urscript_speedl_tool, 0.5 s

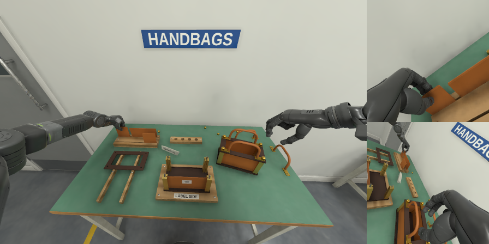R 329 306 308, -12 98 13, -66 -18 73, 31, tips 15 23 125, 24 70 126, 6 69 125, -10 40 66, -21 39 59. L -398 513 595, 1 99 16, -5 16 -99, 0, tips 15 -42 124, 24 -54 125, 7 -54 125, -10 -40 63, -21 -40 57. Base. Camera 1408, 0 61 79, 100 0 0

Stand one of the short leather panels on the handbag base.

speedl(in_tool([0.000, 0.000, 0.000, 0.00, 0.00, 0.00]), a=5) # right
rq_move(172) # right
set_thumb([0.000, 0.000, 0.000]) # right
set_index([0.000, 0.000, 0.000]) # right
set_middle([0.000, 0.000, 0.000]) # right
set_ring([0.000, 0.000, 0.000]) # right
set_little([0.000, 0.000, 0.000]) # right
speedl(in_tool([0.000, -0.004, -0.027, 0.00, 0.00, 0.00]), a=5) # left
rq_move(255) # left
set_thumb([0.000, 0.000, 0.000]) # left
set_index([0.000, 0.000, 0.000]) # left
set_middle([0.001, 0.002, 0.000]) # left
set_ring([0.000, -0.001, -0.011]) # left
set_little([-0.001, -0.001, -0.006]) # left
set_base([0.000, 0.000, 0.000])
